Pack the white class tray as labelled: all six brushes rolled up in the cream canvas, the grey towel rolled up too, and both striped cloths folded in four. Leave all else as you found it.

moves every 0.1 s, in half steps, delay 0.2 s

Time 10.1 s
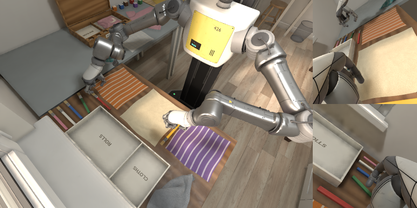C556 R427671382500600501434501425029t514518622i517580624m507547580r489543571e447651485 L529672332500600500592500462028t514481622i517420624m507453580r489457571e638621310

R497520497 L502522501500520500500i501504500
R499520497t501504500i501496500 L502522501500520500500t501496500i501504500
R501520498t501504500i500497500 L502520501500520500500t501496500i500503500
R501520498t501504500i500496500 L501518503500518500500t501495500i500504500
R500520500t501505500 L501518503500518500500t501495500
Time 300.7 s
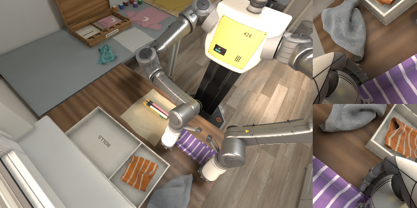C556 R531689319529589535443545431022t515531634i525570635m507570635r489571632e496631403 L567689290529589535557455569023t515469634i525430635m506430635r489429632e638577298

R490494493491500508500r500501500 L490494491491500508500r500499500
R494492494489500509500t500498500i500502500m500502500r500502500 L494492494489500509500t500502500m500498500r500499500
R496492499489500507500 L497492497489500509500e504502499
R497492501489500507500t500498500i500502500m500502500r500502500 L498492499489500509500t500502500i500498500m500498500r500498500
R498488506488498511500e491496508 L501486504489500509500
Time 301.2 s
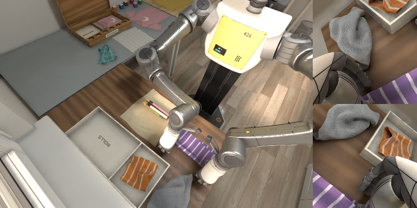C556 R528688315522594527440535428027t515529634i525572635m507572635r489573632e495631403 L564688286523594527560465572027t515471634i525428635m506427635r489427632e640577298

R501480511486496512500t500498500i500502500m500502500r500502500e486492512 L506480508488502511500t500502500i500498500r500498500
R501472517484494512500t500498500r500502500 L510472509486504512500m500499500
R500466525484490512500t500498500i500502500m500502500r500502500 L511466510485504514500t500502500i500498500m500498500r500498500
R497460528486486512500t500497500i500502500m500502500r500503500 L511462512485506514500
R496460530486486510500i500502500 L513464513487508513500t500502500i500498500m500498500r500498500
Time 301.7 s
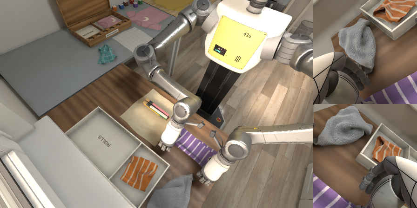C556 R528683317512598515440519422032t515527634i525575635m507575635r489575632e490630408 L564683286513598515564480574032t515473634i525425635m506425635r489425632e650577297

R494462532487486508500t500497500i500503500m500503500r500503500 L513468511490508511500
R494468532490484505500 L513474511491508508500e528496503
R491472533495482503500t500497500i500503500m500503500r500503500 L513480511494508504500t500501500e522492503
R489474534497482501500r500502500 L513484511497508503500i500499500m500499500r500499500e520498502
R486476537497482501500t499497500i500503500m500503500r500503500 L513488511499508504500e520498502
